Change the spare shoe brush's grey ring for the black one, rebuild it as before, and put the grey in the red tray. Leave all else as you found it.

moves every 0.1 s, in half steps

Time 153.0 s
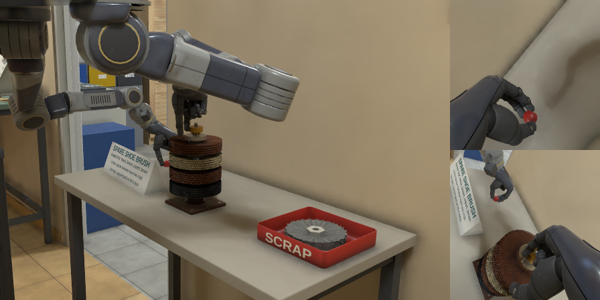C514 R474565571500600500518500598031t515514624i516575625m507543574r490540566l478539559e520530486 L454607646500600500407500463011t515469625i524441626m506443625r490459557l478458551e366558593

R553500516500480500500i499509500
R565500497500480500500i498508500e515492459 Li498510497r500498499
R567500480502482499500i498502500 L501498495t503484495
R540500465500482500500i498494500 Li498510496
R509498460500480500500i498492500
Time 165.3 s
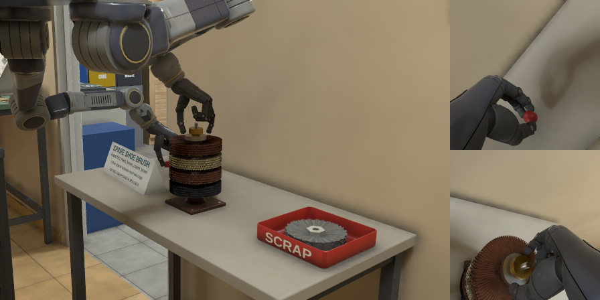C514 R481566578500600499597500523034t515513624i514580625m506543574r490540565l479539558e500488517 L455608646500600500407500463011t515469625i524442626m506443626r490457556l478458551e366558593

R500498496501422502500r500500502l500500501
R501498497500424500500
R501498497502442499500e532492459
R498498497503472501500
hold
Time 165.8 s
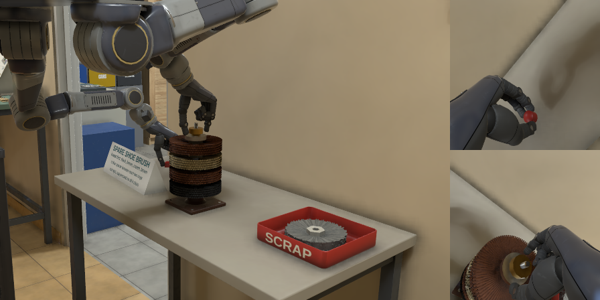C514 R481566578500600500575500567034t515513624i514580625m506543574r490540566l479539559e510485505 L455607646500600500407500463011t515469625i524442626m506443626r490457556l478458551e366559593

R499498498500500500500
hold
hold
R500498496t500505500i501495500
hold
R498500497t500505500i501495500
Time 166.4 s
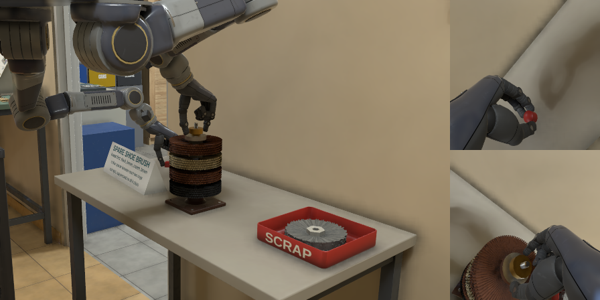C514 R481566578501600500575500567029t515516624i515577625m506543574r490540566l479539559e510485505 L455607646500600500407500463011t515469625i524442626m506443626r490457556l478458551e366559593

Rt500504500i500495500
Rt500503500
Rt500503500i500496500
Rt500504500i500496500
Ri500495500
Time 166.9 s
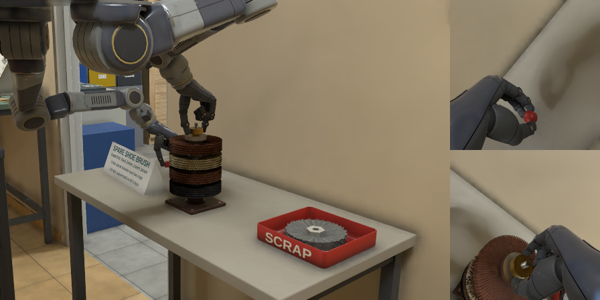C514 R481566578501600500575500566022t515521624i515572625m506543574r490540566l479538559e510485505 L455607646500600500407500463011t515469625i524442626m506443626r490457556l478458551e366559593

Rt500504500i500501500
Rt500504500i500501500
Rt499500500i500497500
Rt501514497i502483496m500500499r500500499l500501499
Rt502528491i504469490m500500497r500500497l501501498
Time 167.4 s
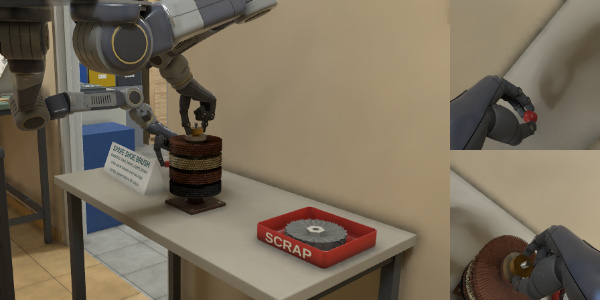C514 R481566578501600500575500566017t515525624i516570625m506543573r490540565l478539559e510485505 L455607646500600500407500463011t515469625i524442626m506443626r490457556l478458551e366559593

R499500498500504500500t504537485i506462483l501501497
R498500497500526500500m500500497r500500497
R498500497500548500500t505538484i506463483m500500497r500500497l500500498e473508537
R500498496500554500500m500500497r500500497l500500498
R500498496500550500500m500500497r500500497l500500498
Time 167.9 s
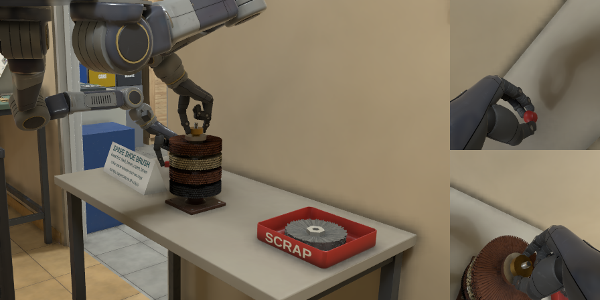C514 R481566578500600500592500538016t513526624i515569625m506543568r490540561l479540555e505487511 L455608646500600500407500463011t515469625i524442626m506443626r490457556l478458551e366558593

R500500496500546500500e473512529
R500500496500546500500m500500497r500501497l500501498
R500498496500546500500
R500498496500546500500t508537484m500500497l500501498
R500500496500546500500m500501498r500501498e475514524
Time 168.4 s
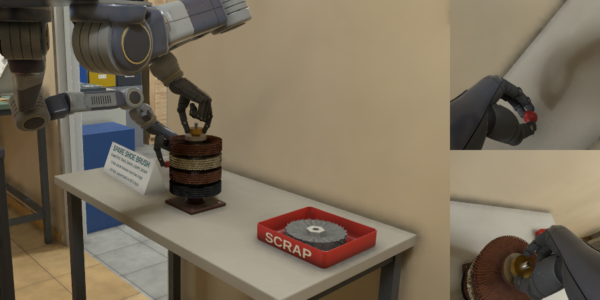C514 R481566578500600500600500496016t512526624i515569625m506543564r490541557l478541552e498491519 L455608646500600500407500463011t515469625i524442626m506443626r490457556l478458551e366559593

R500500496500546500500
R499498494500546500500
R499498494500546500500t509538484m500501499r499502499l500501499
R500500496498546501500
R500500496500544500500e476518518
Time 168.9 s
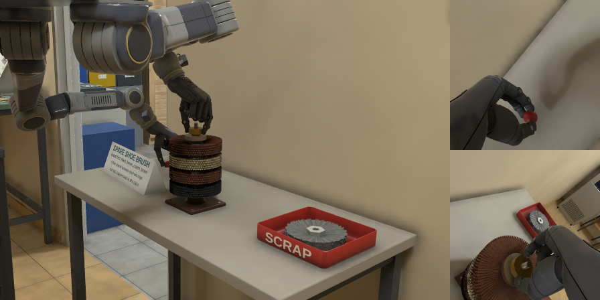C514 R481566578500600500589500455017t511526624i516569625m506545563r490543556l478542551e492496524 L455608646500600500407500463011t515469625i524442626m506443626r490457556l478458551e366559593

R499498494500528500500
hold
Rt512538484
hold
Rt509529489i503471489
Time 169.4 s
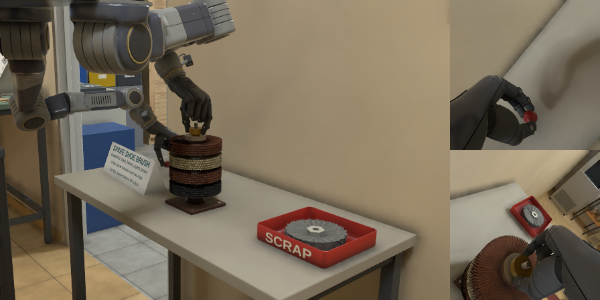C514 R481566578500600500585500448017t512525624i516569625m506545563r490543556l478542551e491497525 L455608646500600500407500463011t515469625i524442626m506443626r490457556l478458551e366559593

R499498494500502500500t503510498i501490498
Rt499500500i502501500
Rt499499500i502502500
R500500496500494500500t499498500i501503500
R501500497500464500500t499497499i500504500
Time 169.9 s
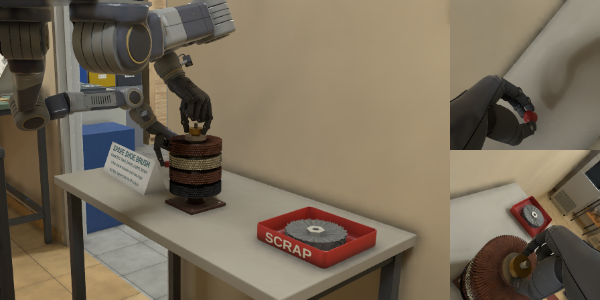C514 R481566578500600499588500452022t512522624i517572625m506545563r490543556l478542551e491497525 L455607646500600500407500463011t515469625i524442626m506443626r490457556l478458551e366559593

R502498499500434500500t501487499i499512500m500499505r500498504l500498504e528474477 L501496495
R501498497500422500500t502482500i499518500m500498507l500499503 L506478483
R501498497503418501500t503486501i499512500m500498507r500498507l501498506e541468463 L510456469500502500500
R500498496503418501500m500500506r500500504l501500503 L514436457
R500494496500424500500t501499500m500500505r500500504l500500503 L518424448500502500500e496482516
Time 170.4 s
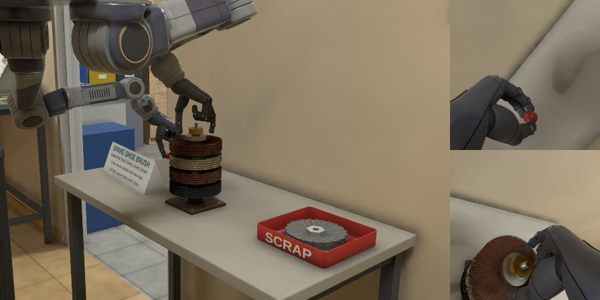C514 R481566578500600500597500524046t514505625i515588626m506543572r490541563l478540557e501489516 L457597639500600500407500464011t515469625i524442626m506443626r490457556l478458551e365558593

R498478497500454500500l500500502 L521418444e499478522
R501458497500484500500r500500502 L521418444500502500500e506476522
R506452490500496500500r500500502 L521418444e512474525
R516456475500494500500l501500501 L520418442498502501500
R532468452500486500500r500499501e546490439 L523418440498504501500
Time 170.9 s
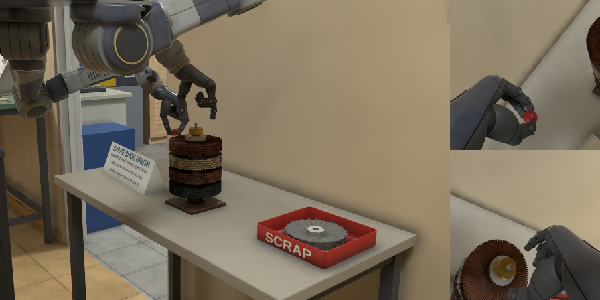C514 R483557576501600500592500540045t515506624i515588626m506543574r490541565l478540558e506482508 L462577625500600500406500465011t515469625i524442626m506443626r490457556l478458551e366551599

R548482431501478502500e563500413 L524420438
R557488419501474502500l500499501e570514393 L527428431500502500500
R558486416500474500500e561512382 L528438424500502500500
R556488417500474500500e545506375 L529450419500504500500
R556488417500474500500e538528365 L531462413
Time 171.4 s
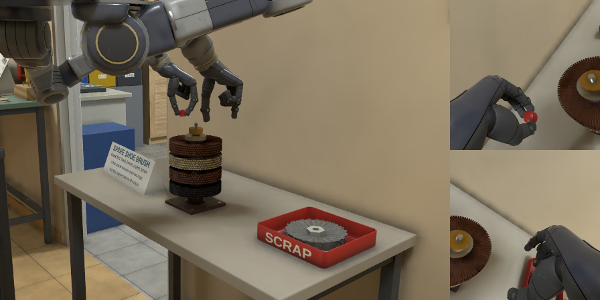C514 R497553555500600500580500560045t515506624i515588626m506543574r490540566l478539560e522483478 L470559606500600500405500468011t515469625i524442626m506443626r490457556l478458551e376543607

R556488417500474500500e533560354 L533476409500504500500
R558488416500474500500e516572352 L537484407500504500500
R559488418500474500500e496562352 L536490410498504501500
R556488421500474500500 L529492419
R545490435499478498500 L520502442500502500500
